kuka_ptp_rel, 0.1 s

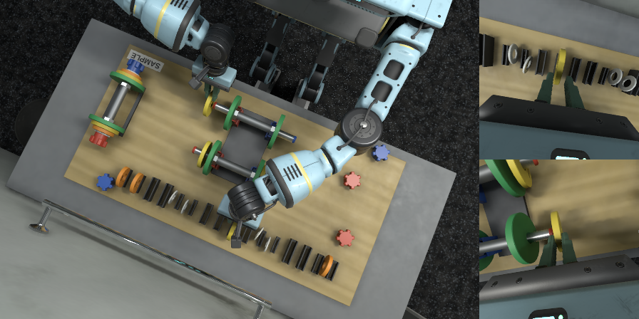R joints 148 46 -110 140 -100 77 94, 414 -173 119, 38 0 -93, 0 -100 0, 12. L joints 127 0 -95 40 86 -78 41, 720 41 119, 31 -1 -95, -1 -100 0, 22. Torso joints 361. Base. Camera 664 36 1160, -10 -5 -99, -40 92 -1

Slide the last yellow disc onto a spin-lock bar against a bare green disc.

R: PTP_REL {A1 -0.10, A2 -1.07, A3 0.30, A4 -0.27, A5 0.18, A6 0.25, A7 0.73}
R: GRIP(0.0)
L: PTP_REL {A1 -0.75, A2 -0.55, A3 -0.02, A4 -1.19, A5 -0.32, A6 0.58, A7 -0.55}
